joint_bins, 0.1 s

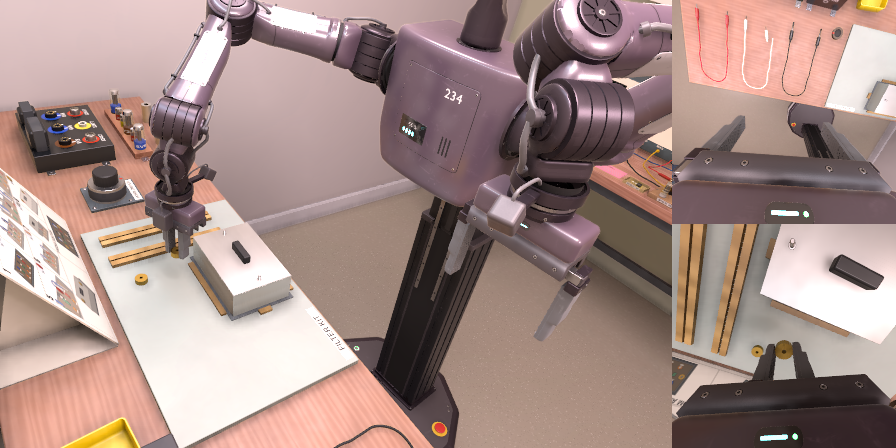R joints 102 41 -123 89 -65 9 -63, 522 -254 107, 1 0 -100, -36 93 -1, 24. L joints -11 142 23 102 -81 50 123, 432 341 429, 0 0 -100, 0 -100 0, 110. Torso joints 788. Base. Camera 870 486 789, -59 -55 -59, -74 65 14

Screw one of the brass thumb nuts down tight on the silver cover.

134 127 128 136 125 130 108 3 128 128 128 128 128 128 128 255 128 128 128 128
